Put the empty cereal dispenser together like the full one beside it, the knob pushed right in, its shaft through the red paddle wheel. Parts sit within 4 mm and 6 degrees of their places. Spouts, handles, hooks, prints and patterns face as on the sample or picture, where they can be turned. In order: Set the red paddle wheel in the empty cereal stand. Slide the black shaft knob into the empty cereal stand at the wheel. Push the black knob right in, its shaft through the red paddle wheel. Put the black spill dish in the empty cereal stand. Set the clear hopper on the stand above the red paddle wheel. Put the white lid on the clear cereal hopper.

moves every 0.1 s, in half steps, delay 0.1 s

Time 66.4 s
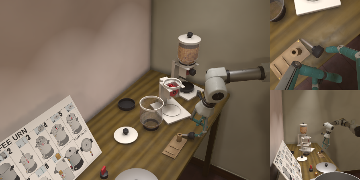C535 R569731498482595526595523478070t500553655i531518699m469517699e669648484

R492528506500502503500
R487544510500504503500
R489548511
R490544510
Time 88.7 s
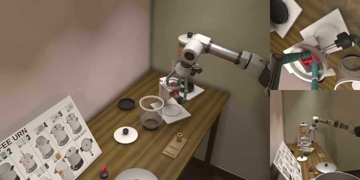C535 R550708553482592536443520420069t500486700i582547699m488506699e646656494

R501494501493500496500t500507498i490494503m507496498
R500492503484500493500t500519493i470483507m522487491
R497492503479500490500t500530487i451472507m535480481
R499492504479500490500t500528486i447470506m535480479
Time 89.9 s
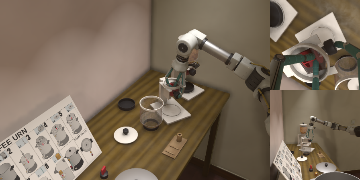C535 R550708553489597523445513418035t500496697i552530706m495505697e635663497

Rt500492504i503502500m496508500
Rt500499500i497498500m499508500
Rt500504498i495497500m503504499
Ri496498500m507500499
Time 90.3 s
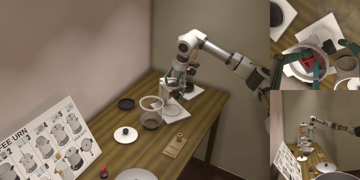C535 R550707553489597523445513418053t500485703i560535705m490510697e635662496

Rt500503498m511496499
Rm510495500
Rm510494499
Rt500502500m510493498
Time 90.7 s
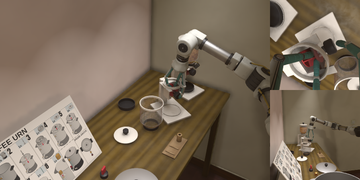C535 R550707553488597523445513418044t500491700i556533705m493508698e635663497

Rm509494496
Rt500503500m507498495
Rm502503496
Rt500504499m499506497
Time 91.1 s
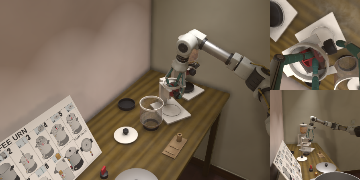C535 R550708553489597523445513418040t500491700i556533705m496504698e635663497

Rt500501499i517509494m494502502
Ri515508494m493502503
Ri511506495m493502503
Ri500500498
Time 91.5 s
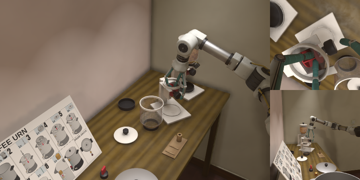C535 R550708553489597523445513418053t500492699i568539701m490507698e635662497

Rt500499500i497498499
Ri496498500
Ri495497500
Ri495497500
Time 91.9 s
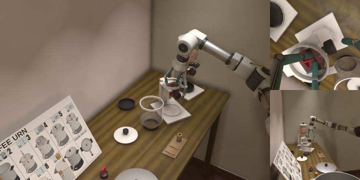C535 R550707553489597523445513418055t500491699i567538699m486508699e635662497

Ri495497500
Ri495497500
Ri495497500
Ri495497500
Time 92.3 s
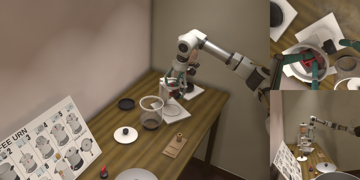C535 R550707553489597523445513418051t500491699i561535699m486508699e635662496

Ri495497500
Ri495497500
Ri495497500
Ri495497500
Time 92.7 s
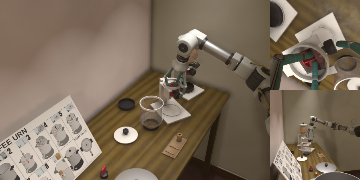C535 R550707553489597523445513418046t500491699i554531699m486508699e635662497

Ri495497500
Ri495497500
Ri499500500
Rt500512496i483490500m514492495
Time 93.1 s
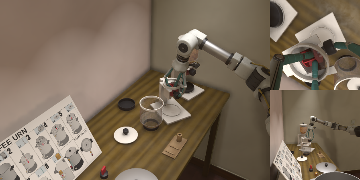C535 R550707553489597523445513418042t500491699i550528699m486508699e635662497

Rt500524489i466481495m529483486
Rt500531484i453473489m538478478
Rt500523488i463479492m528483484
Rt500517492i476486496m521485489
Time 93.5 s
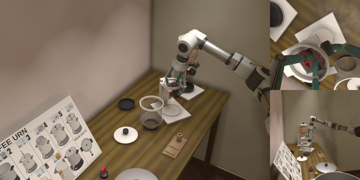C535 R550708553489597523445513418027t500497697i541524699m494505697e635663497

Rm520484489
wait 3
Rm520483489
R503494497
hold
Rt500517493m519482489
hold
hold
R503494497t500483504i517510500m497502500
Rt500481505i519511499m495504500
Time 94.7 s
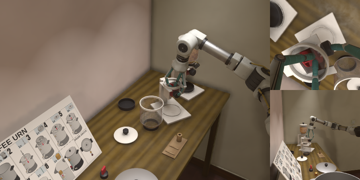C535 R550708553489597523445513418027t500496697i541524699m493505697e635663497

Rt500479505i519512499m494505500
Ri508505499m496504501
Rt500502499i498499501m501499501
Rt500509497i494496501m503497501
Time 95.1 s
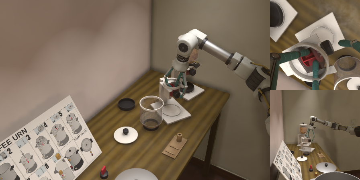C535 R550707553489597523445513418059t500478702i560535698m488509697e635662496

Rt500515495i494496501
Rt500509498
Rt500502500m500499501
Rt500498502
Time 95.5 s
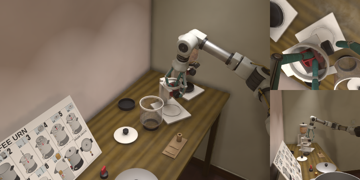C535 R550707553489597523445513418042t500491698i554531699m491506698e635662497

hold
Rm500500501
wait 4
R501498496
hold
hold
hold
R501480499
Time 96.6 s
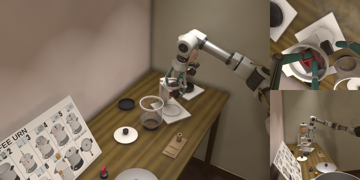C535 R550707553489597523445513418044t500489700i554531699m490506700e635662496

R501464501
R501444501
R500432503
R500430500
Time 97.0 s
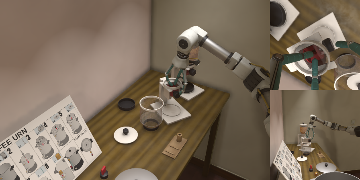C535 R550702553488597523445513418044t500489700i554531699m490506700e633664497

R500436500500502500500
R501456499
hold
hold
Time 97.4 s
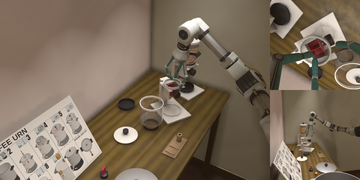C535 R549692554488597522444512418044t500489700i554531699m490506700e625667497

hold
hold
R494484517501496501500t500493500i497499500m494504500
R485472538503494503500i492496500
R466466560504492504500i489494500
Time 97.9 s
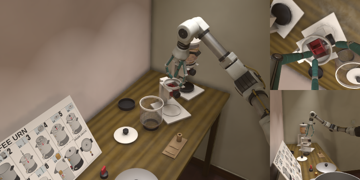C535 R549691555488597523445513417047t500485700i552530699m488507700e623668497

R448470567504490504500i489494500m498501500
R427482563506490503500i490494500e391460479
R410496554506488503500i490494500e395442472
R396516543509488503500i490494500e406432469
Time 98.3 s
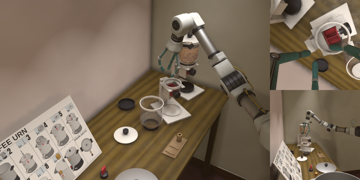C535 R537688568484596523450512414040t500482700i537522699m484509700e602664494

R387532532510488504500i490494500e409436464
R388550519511488506500i490494500
R391560508510488507500i490494500
R400576493509486506500i490494500
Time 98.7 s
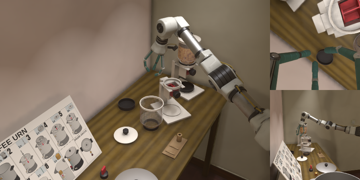C535 R520694573481595525456515411032t500482700i526515699m484509700e591656490

R405588482509486506500t500501499i499499499m502499499
R416600471509486506500t500506498i496497498m508495497
R429608464509488506500t500499500i497498500m499500500
R445612456507488507500i498499501m497501501
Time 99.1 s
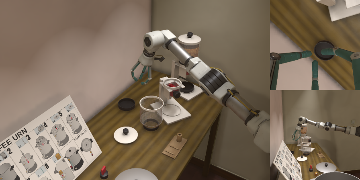C535 R503709571476593528463518409021t500485698i520511698m489507698e581658486

R456608451507488507500i498499501
R470592453506488506500
R480570461504490504500i498499500
R490540473
